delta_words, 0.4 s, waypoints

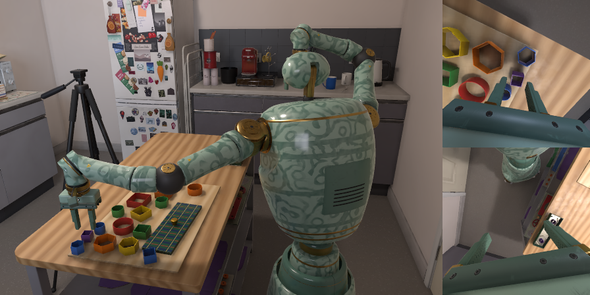R 332 301 1510, 0 100 0, -93 0 -37, 110. L -444 627 948, 0 100 0, -100 0 4, 39. Base. Camera 695, -1 36 93, 100 2 0

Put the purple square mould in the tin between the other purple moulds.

R right 0 L left 3 down 36 away 8 tipaway 0 B500500500
